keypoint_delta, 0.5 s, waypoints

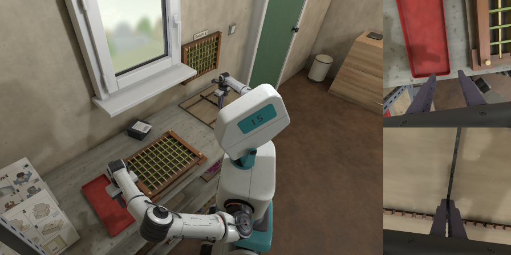R 245 1097 1375, -1 100 0, 71 0 71, 5. L -275 999 528, 0 100 0, 71 0 70, 50. Base. Camera 1147, 2 69 72, 100 -2 0

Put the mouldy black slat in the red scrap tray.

R508435443503501504496501496
